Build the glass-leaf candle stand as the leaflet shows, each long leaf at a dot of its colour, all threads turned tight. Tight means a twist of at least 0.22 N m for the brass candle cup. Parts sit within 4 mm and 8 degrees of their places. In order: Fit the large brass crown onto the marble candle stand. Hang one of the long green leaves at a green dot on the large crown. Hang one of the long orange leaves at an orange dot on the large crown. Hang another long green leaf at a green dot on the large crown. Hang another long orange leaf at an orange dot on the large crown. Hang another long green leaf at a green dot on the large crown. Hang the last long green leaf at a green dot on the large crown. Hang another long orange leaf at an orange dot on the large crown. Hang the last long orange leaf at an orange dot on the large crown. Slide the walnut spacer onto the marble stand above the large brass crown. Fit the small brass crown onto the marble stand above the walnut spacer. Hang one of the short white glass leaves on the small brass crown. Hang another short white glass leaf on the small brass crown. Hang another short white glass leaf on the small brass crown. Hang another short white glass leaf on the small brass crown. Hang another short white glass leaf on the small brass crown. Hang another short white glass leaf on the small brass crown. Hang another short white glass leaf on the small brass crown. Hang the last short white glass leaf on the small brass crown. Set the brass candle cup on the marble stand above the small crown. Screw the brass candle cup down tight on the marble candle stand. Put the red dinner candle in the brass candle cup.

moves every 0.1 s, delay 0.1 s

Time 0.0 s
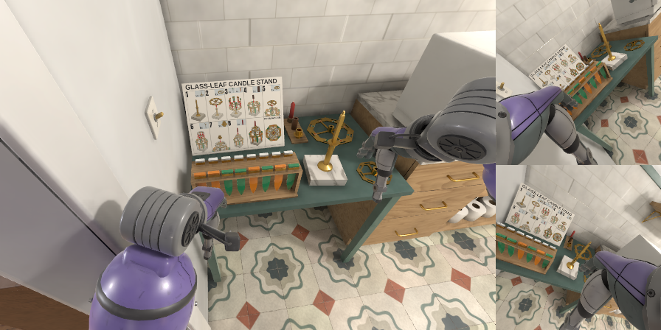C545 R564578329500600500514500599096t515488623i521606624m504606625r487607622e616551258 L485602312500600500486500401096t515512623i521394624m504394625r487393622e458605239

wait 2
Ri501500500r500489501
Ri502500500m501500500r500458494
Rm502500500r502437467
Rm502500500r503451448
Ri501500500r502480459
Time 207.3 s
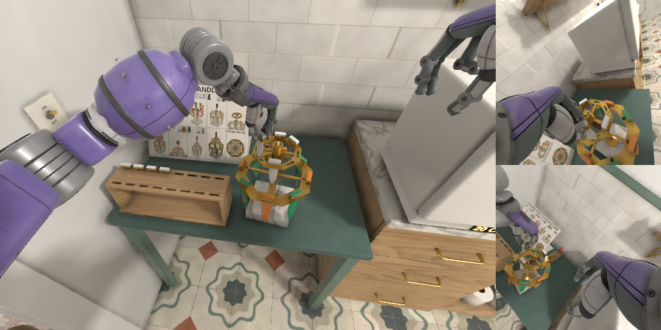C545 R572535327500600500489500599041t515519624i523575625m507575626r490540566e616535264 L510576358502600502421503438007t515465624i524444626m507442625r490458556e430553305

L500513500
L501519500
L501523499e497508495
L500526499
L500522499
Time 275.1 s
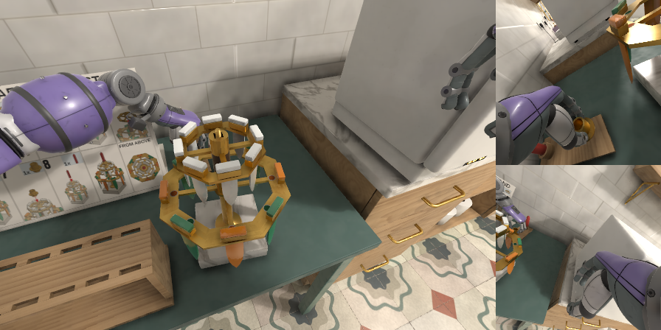C545 R569531310500600500489500599041t515519624i523575625m507575626r490540566e615537258 L464592366500600500416500446023t515472624i524434626m506435626r490459558e406540291

L506463488500485500500t501483495i499509497m499510496r500499498
L507463487500483500500
L508464486500482500500r500499499
L508464486500482499500t502482495m500509497
L508464486500482499500
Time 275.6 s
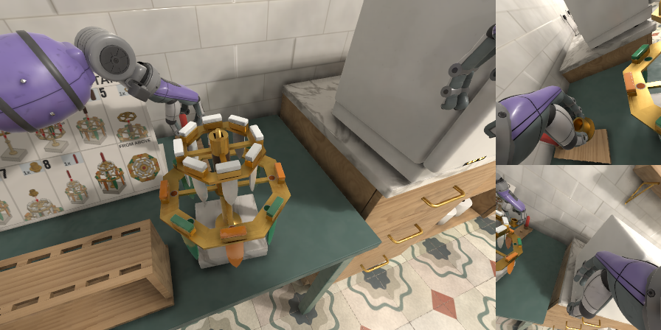C545 R569531310500600500489500599041t515519624i523575625m507575626r490540566e615537258 L467572360499600501435500424022t515472624i524435625m506436625r490457556e400532288

L508464485500481500500
L508465486499482500500e502482503
L508465485499482500500
L509465485500482500500
L509465484500482500500
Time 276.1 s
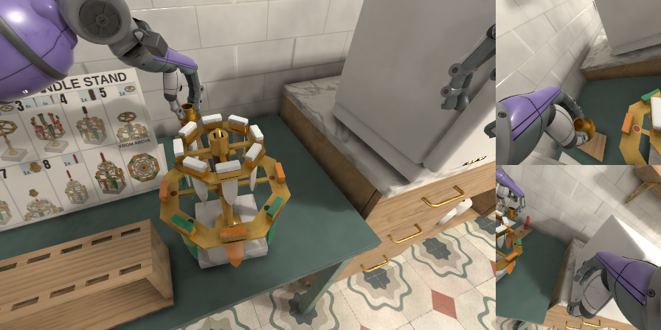C545 R569531310500600500489500599041t515519624i523575625m507575626r490540566e615537258 L472553351500600500465500406022t515472624i524435625m506436626r490457556e402523290

L509465484499482500500
L510466483499482500500
L511468482500482500500
L512473479500483500500e518478509
L513478476500483500500e518472506
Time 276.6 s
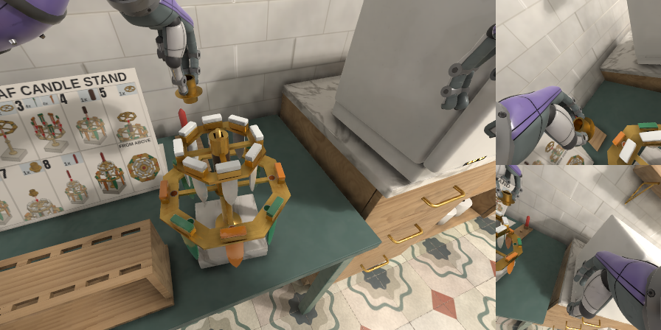C545 R569531310500600500489500599041t515519624i523575625m507575626r490540566e615537258 L477535342500600501499501400022t515472624i524435625m506436626r490457556e410512295

L515483471500482501500e519467504
L517489468499482501500e521465502
L519492467499482500500e523464500
L518494468499482500500e525465498
L517496470500484500500e524467496
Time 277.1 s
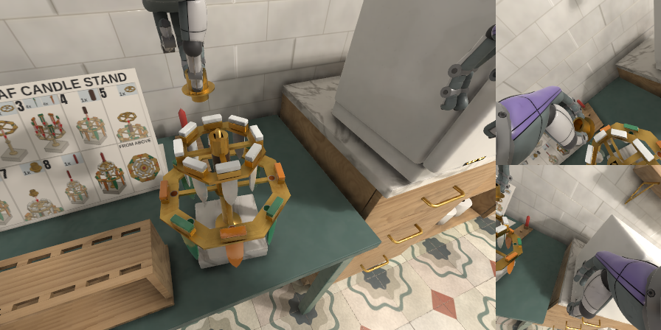C545 R569531310500600500489500599041t515519624i523575625m507575626r490540566e615537258 L486528326500600500532501405022t515472624i524435625m506436626r490457556e422494295

L514499475500487500500e521474496
L509502483499491500500e515483497
L505505490499494500500e509489497
L502506495
L501504498
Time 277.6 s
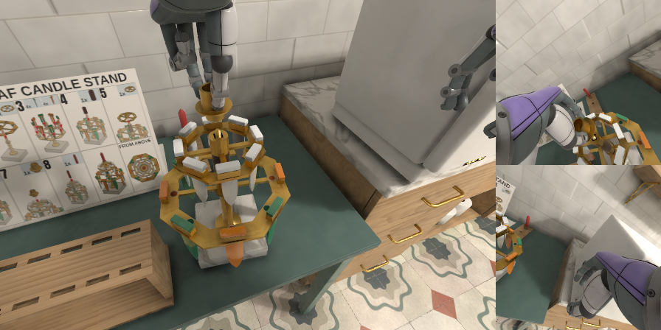C545 R569531310500600500489500599041t515519624i523575625m507575626r490540566e615537258 L491529315499600500550501413022t515472624i524435625m506436626r490457556e429485294

hold
hold
hold
L500501500
hold
L501502500500500501500
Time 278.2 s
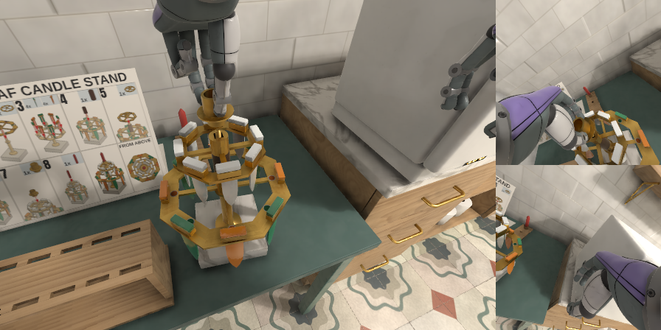C545 R569531310500600500489500599041t515519624i523575625m507575626r490540566e615537258 L491530315500600500550500413022t515472624i524435625m506436626r490457556e429486294

L501503500499500502500
L501504500
L500504500500500501500
L500505499
L500506499
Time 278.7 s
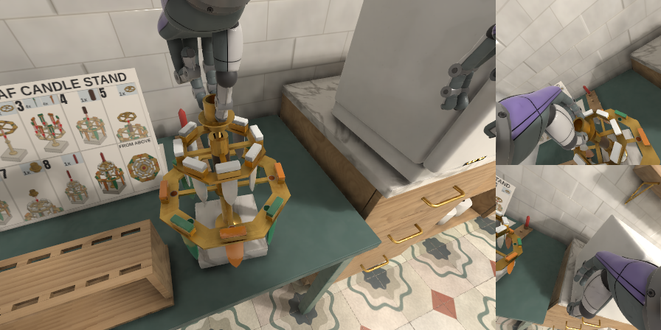C545 R569531310500600500489500599041t515519624i523575625m507575626r490540566e615537258 L492532315497600499550501413022t515472624i524435625m506436626r490457556e431486295

L500505500
L500503500
L500501500
hold
hold
L500500500500510500500
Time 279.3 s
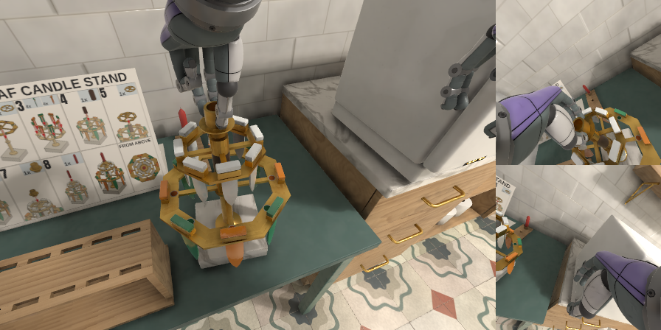C545 R569531310500600500489500599041t515519624i523575625m507575626r490540566e615537258 L492534315497600499550501413022t515472624i524435625m506436626r490457556e431487296

L500500500499522500500
L500500500499534500500
L500500500498544500500e460518490
L500500500498549499500
L500500500499549499500
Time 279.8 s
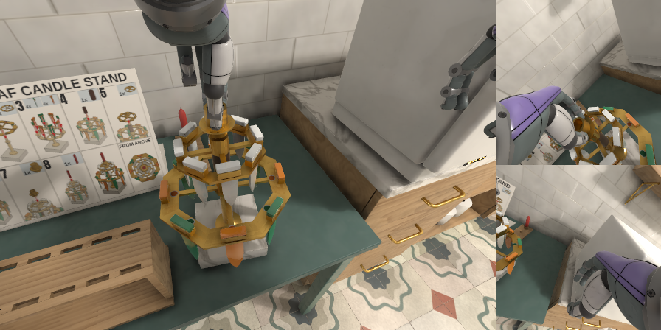C545 R569531310500600500489500599041t515519624i523575625m507575626r490540566e615537258 L492534315497600499494499400022t515472624i524435625m506436626r490457556e414495292

L500500500499549500500e466526487
L500501500498548500500
L500500500498549500500
L500500500498549499500
L500501499498550499500t500483495
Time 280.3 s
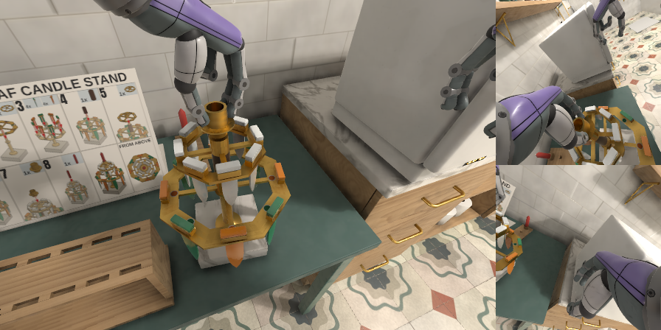C545 R569531310500600500489500599041t515519624i523575625m507575626r490540566e615537258 L492534315497600499412497452022t516472624i524435625m506436626r490457556e403509288

L500500499499549500500e509513511
L500500499499549500500
L500500499499550500500
L499500500498550500500e532507523
L499500500499548501500
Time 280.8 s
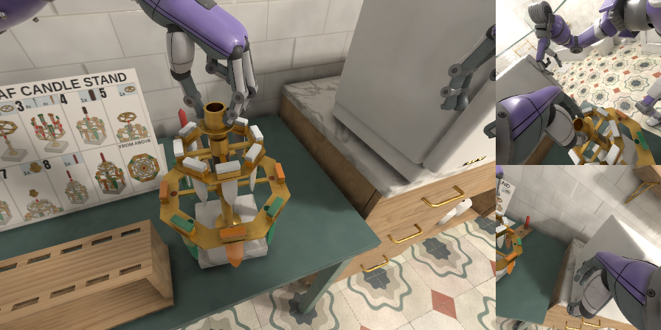C545 R569531310500600500489500599041t515519624i523575625m507575626r490540566e615537258 L492534315498600500405498532022t515472624i524435625m506436626r490457556e413515297

L500500499499540501500
L500501499499528500500t501487497i498507498m500507497
L499501500500516500500t500495499i499502499m500502499
L499500500501506501500t500500499i500499500m500499500e503495501
Lt500501500i501499500m500499500
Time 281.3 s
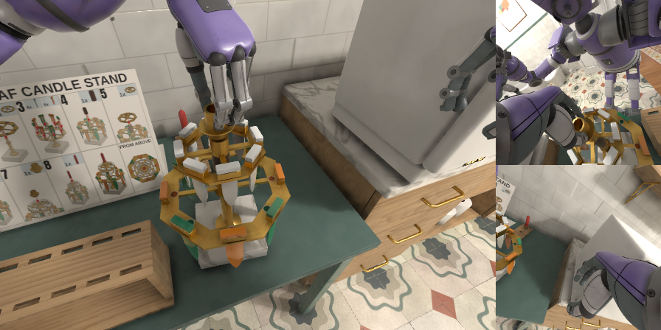C545 R569531310500600500489500599041t515519624i523575625m507575626r490540566e615537258 L492534315498600500437499578024t514473624i523434625m506435626r490457556e424515303

L499500500500498501500t500501500i501498500m500498500
L500500500500489500500t500502500i500497500m500498500
L500501500501479500500t500505500i500494500m500493500r500501502
L499500500501466500500t501506500i500494500m500492500r500501505
L499499500501456500500i500496500r500501505
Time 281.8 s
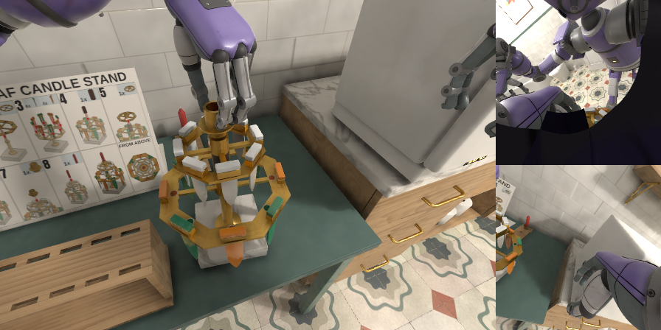C545 R569531310500600500489500599041t515519624i523575625m507575626r490540566e615537258 L492534315497600500421498561034t514477624i524429625m506429626r490458557e417515299

L500500499502453500500r500501506e467491478
L500500499502452500500m501500499r500501505
L500499500502452499500r500501504
L500500500502451499500
L500500500501452499500e491482487
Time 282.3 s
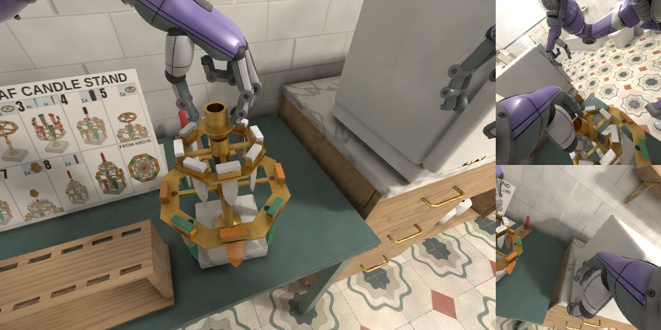C545 R569531310500600500489500599041t515519624i523575625m507575626r490540566e615537258 L491534315496600500403496477040t515481624i524426625m507426625r490460565e403510289

L501499500501451499500r500500501
L501499500502451500500
L501500500502452500500
L501500500501452500500
L501500500501452500500e534471511
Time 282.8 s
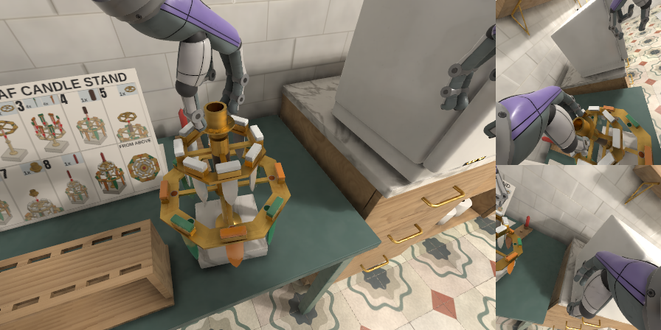C545 R569531310500600500489500599041t515519624i523575625m507575626r490540566e615537258 L492534315498600499459498409040t515481624i524426625m507426625r490460566e410498290

L500500500502452501500
L500499499502453501500
L501500499501461501500
L501500500500472501500
L500500500500485501500
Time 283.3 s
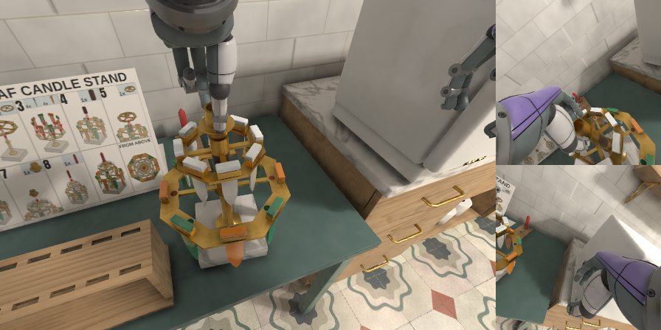C545 R569531310500600500489500599041t515519624i523575625m507575626r490540566e615537258 L492534315498600500538501407040t515481624i524426625m507426625r490460566e428488295

hold
hold
hold
L500500500500501499500t500497500i500502500m500502500
L499500499500501497500t500495500i500504500m500504500e493499497
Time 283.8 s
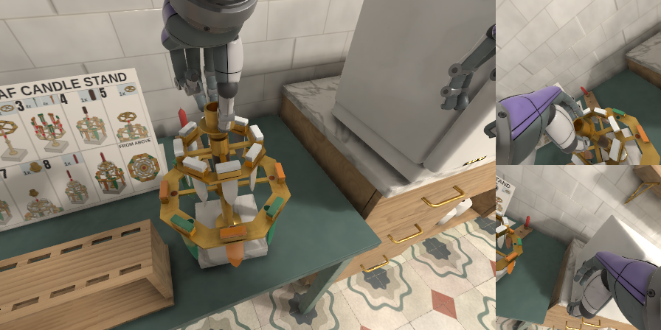C545 R569531310500600500489500599041t515519624i523575625m507575626r490540566e615537258 L492534315498600500545501411039t515480624i524427625m507426625r490460566e429487295

Li500504500m500504500
Lt500496500i500504500m500504500
Lt500496500i500504500m500504500
Lt500496500i500504500m500504500
Li499501500m500501500
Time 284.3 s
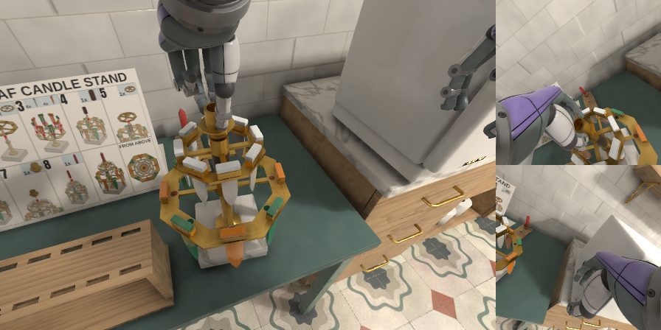C545 R569531310500600500489500599041t515519624i523575625m507575626r490540566e615537258 L492534315500600500545500410026t515474625i524433625m507433625r490460566e428487294

L500500500500502500500t501490498i499504499m499503499r500500498
L500500500499510500500t501483495i499508498m499507498r500500497
L500500501499521500500t502480493i499509497m499508497r500500497
L500500501500533499500t501480494i499512497m500509497r500500497
L500500500500543499500t501480494r500500497e461520489
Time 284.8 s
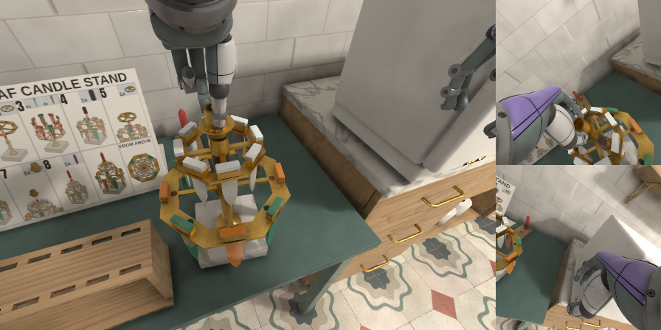C545 R569531310500600500489500599041t515519624i523575625m507575626r490540566e615537258 L492534315500600499516499401022t516471624i524434625m506435624r490460563e420491293

L500500500500547500500r500500497
L500500500500548500500t500481494i498510497r500500497
L500500500500548499500t500484495i498509498m500506498r500499497
L500500500500548499500t500486496i499507498m500505498r500499497e476524489
L500500500500547500500t500488496
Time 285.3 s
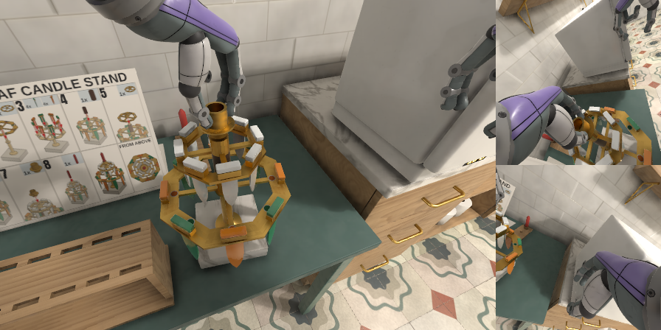C545 R569531310500600500489500599041t515519624i523575625m507575626r490540566e616537258 L492534315500600499433499426022t515471624i524434625m506434625r490459558e403505287

L500500500500548500500t500489497i499507498m500505499r500499498
L500500500499548500500
L500500500500547500500t500487496r500498499
L500500500500547499500m500506498e517510516
L500500499500548500500t500487497m500505498
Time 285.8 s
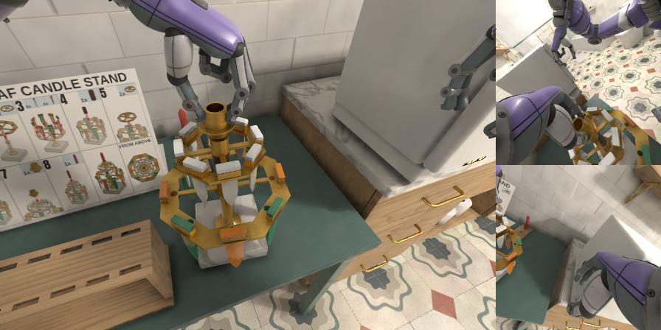C545 R569531310500600500489500599041t515519624i523575625m507575626r490540566e615537258 L492534315500600499400500506023t515472624i524434625m506435625r490457555e406513291

L500500499500548500500
L500500499500546500500e533503522
L500500499500538500500
L500500499500528501500t500491498i499505499m501503499
L500500499500515501500t500497500i500501500m500501500
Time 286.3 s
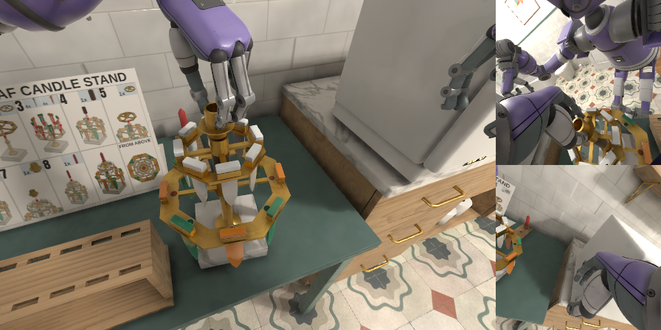C545 R569531310500600500489500599041t515519624i523575625m507575626r490540566e615537258 L492534315501600499431501572023t515472624i524434625m506435625r490456555e421516301

L500500499500506501500t500501500i500499500m500499500
Li500498500m500498500
L500500500501498501500t500501500i500497500m500498500
L500501500501490501500t500501500i500497500m500497500
L500500500500479500500t500505500i500494500m500494500r500501502
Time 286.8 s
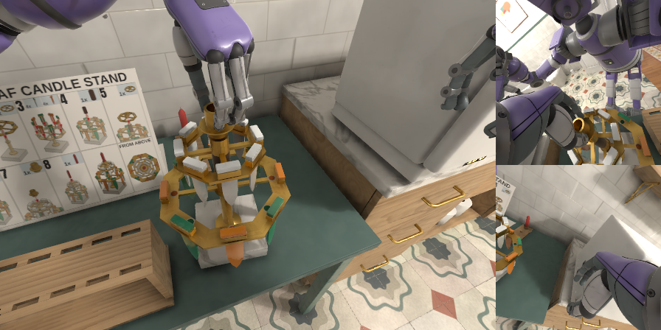C545 R569531310500600500489500599041t515519624i523575625m507575626r490540566e615537258 L492534315500600500431500572029t515475625i524431625m506432625r490456555e421516301

L499500500500466500500t500507499m500494500r500501505e472497486
L499500500500457500500t501505499i500496500r500501505
L499500500500454500500t501502500r500501505e467492477
L500500500501452500500r500501505
L500499500501451500500r500502504
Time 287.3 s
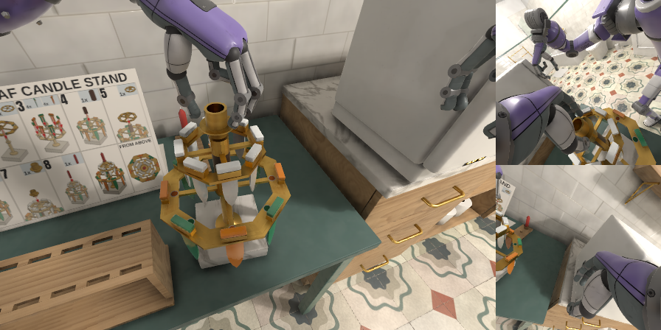C545 R569531310500600500489500599041t515519624i523575625m507575626r490540566e615537258 L491535315499600499400499503040t515481624i524426625m506426625r490458563e405513291

L500499500500452499500m501500500r500501503
L500500500500452499500e491483487
L501500499501453500500
L501499499501453500500
L501499500500452500500
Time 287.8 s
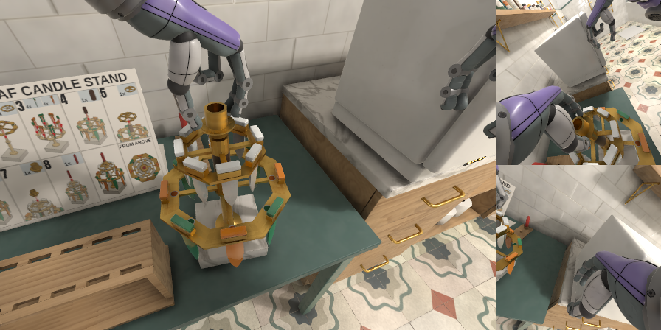C545 R569531310500600500489500599041t515519624i523575625m507575626r490540566e615537258 L492534315500600499436499423040t515481624i524426625m507426625r490459566e403504287

L500500501500453500500e526474510
L500500500500453500500
L500499500500452501500e539471512
L501500500500454501500
L501500500501463501500
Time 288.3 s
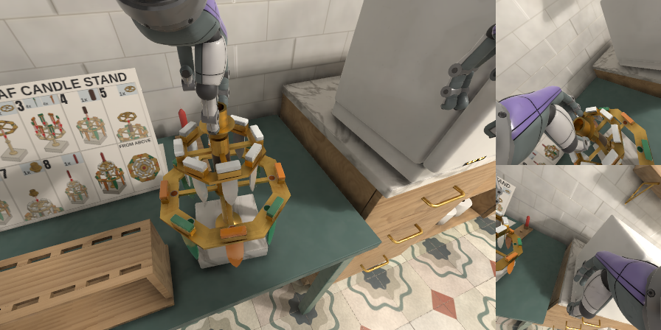C545 R569531310500600500489500599041t515519624i523575625m507575626r490540566e615537258 L491534315501600499519499402040t515481624i524426625m507426625r490459566e420490293

L500500500500473501500
L500500499500485501500
L500500499
hold
L500500500499500500500
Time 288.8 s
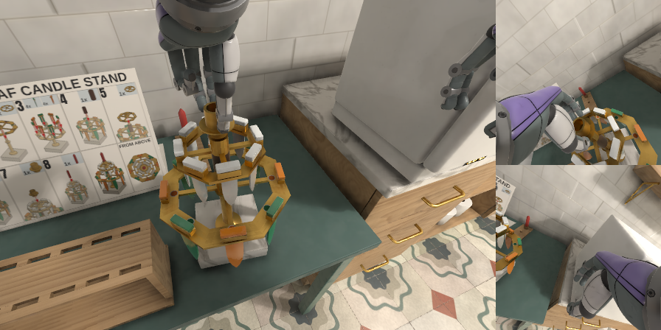C545 R569531310500600500489500599041t515519624i523575625m507575626r490540566e615537258 L491534315500600500543500410040t515481624i524426625m507426625r490459566e427487294

hold
hold
L500501500500501500500t500497500i500502500m500502500
Lt500495500i500505500m500505500
Lt500495500
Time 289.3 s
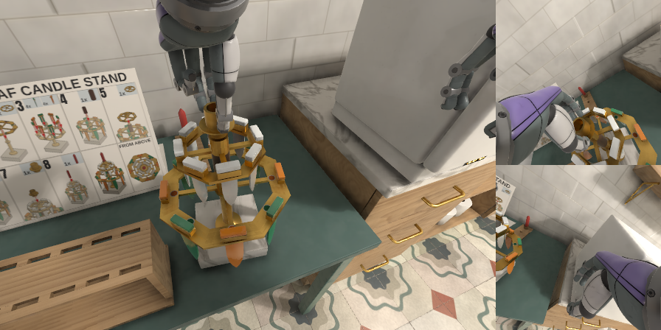C545 R569531310500600500489500599041t515519624i523575625m507575626r490540566e615537258 L492534315500600499543500410035t515478624i524428625m507428625r490459566e427487294

Lt500495500i500505500m500505500
Lt500496500i500505500m500504500
Lt500499500i500501500m500501500
Lt500492498i499503499m499503499r500500499
L500500500500502500500t501484495i499506498m499507497r500500497
L500500500501510500500t501479494i499509498m499509497e491500496
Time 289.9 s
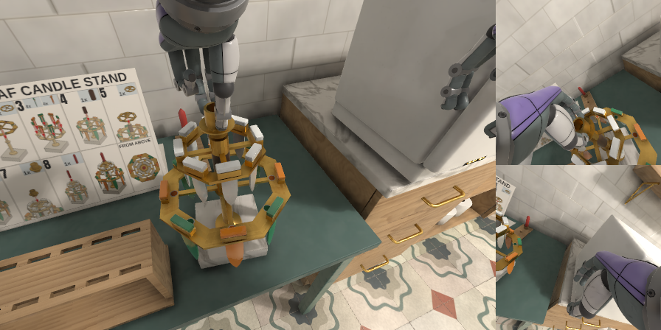C545 R569531310500600500489500599041t515519624i523575625m507575626r490540566e615537258 L492534315500600499542499409025t516473624i524434625m506434625r490459565e427487294

L500500501500521500500t501481494i499509498m500508497r500500497
L500500501500533500500t501481494i499510497m500509497r500500497
L500500501500542500500
L500500500500546500500r500500497e461525488
L500500500500547499500
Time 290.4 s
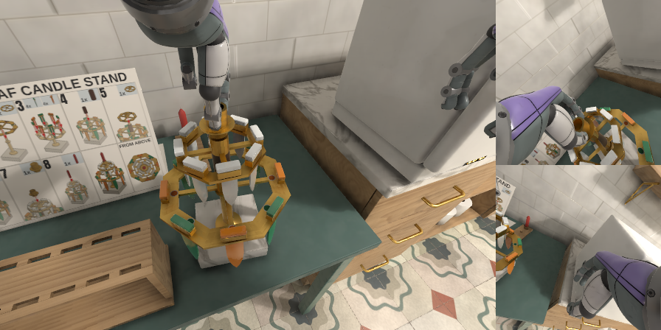C545 R569531310500600500489500599041t515519624i523575625m507575626r490540566e615537258 L492534315499600500487500401022t515472624i524435625m506435624r490459560e411496290

L500500500499547499500m500508497r500499497
L500500500499548500500e478522490
L500500500500548500500
L500500500500548500500t501482495i498508498r500499499
L500500500500547500500t501483495m500507497
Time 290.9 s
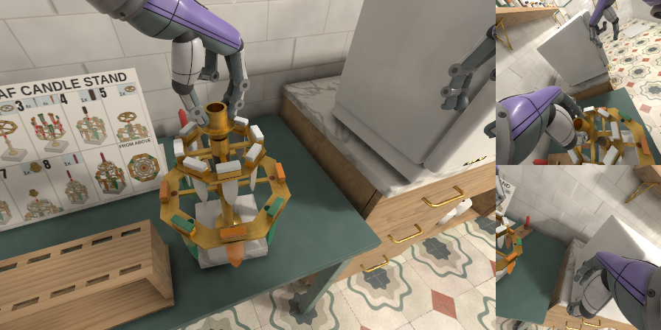C545 R569531310500600500489500599041t515519624i523575625m507575626r490540566e615537258 L492534315499600500410499456022t515472624i524435625m506435624r490458557e401508287

L500500500500548500500r500499499
L500500500500548500500t501484496i499508498m500507498e518509517
L500500500500548500500t501485496
L500500499500548500500
L500500499500547500500t501486496i499507498m501506498
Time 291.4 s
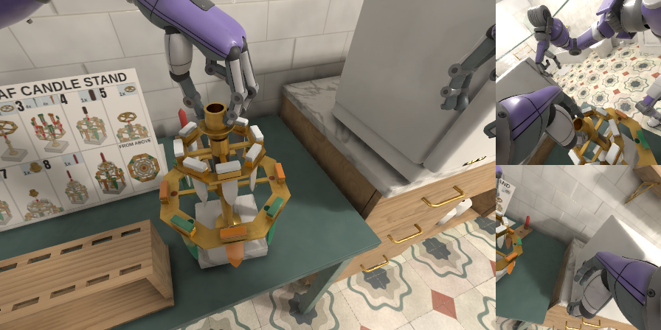C545 R569531310500600500489500599041t515519624i523575625m507575626r490540566e615537258 L492534315500600500406500535023t515472624i523434625m505434625r490457556e412514296

L500500499500538500500t501487497
L500500499500527501500t501491498i500504499m500504499e522498511
L500500499500515501500t500497500i500501500m499501500
L500500499500505501500t500500499i500499500m499500500
L499500499501501501500t500500499i500498500m500498500
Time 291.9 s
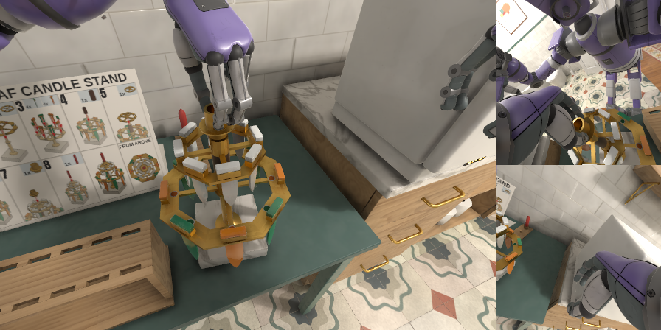C545 R569531310500600500489500599041t515519624i523575625m507575626r490540566e615537258 L492534315501600499436501577025t515474625i524434625m505434625r490457556e422515302

L500500500501499501500t500501500i500498500m500498500
L500500500500490500500t500501500i500497500m500497500
L500500500500479500500t500505500i500494500m500494500r500501502
L499500500500466501500t500507500m501494500r500501505
L499500500501457500500t500505500i500496500r500501505e466494479
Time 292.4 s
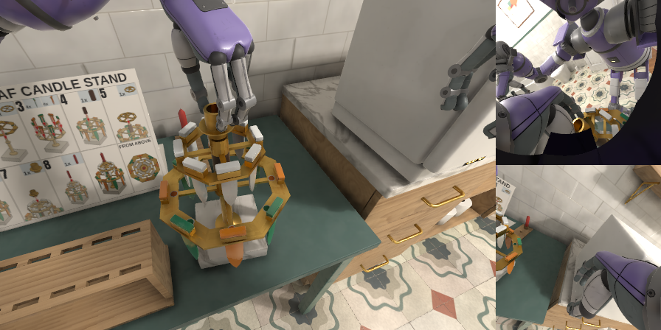C545 R569531310500600500489500599041t515519624i523575625m507575626r490540566e615537258 L492534315499600500417500555037t515479624i524428625m506428625r490458558e416515299

L500500500501453500500t500502500r500501506
L500500500500452499500r500501505
L500500500500452499500r500501504
L500500500500453500500e483485482
L500499500501453500500
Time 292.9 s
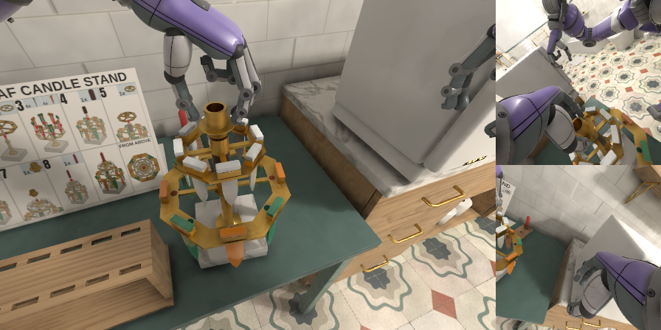C545 R569531310500600500489500599041t515519624i523575625m507575626r490540566e615537258 L492534315499600499402499479040t515481624i524426625m506426625r490460565e402509288

L500499500501452499500
L500500500500452499500
L500500500500453500500e516476505
L501499500501453500500
L501499500501452500500
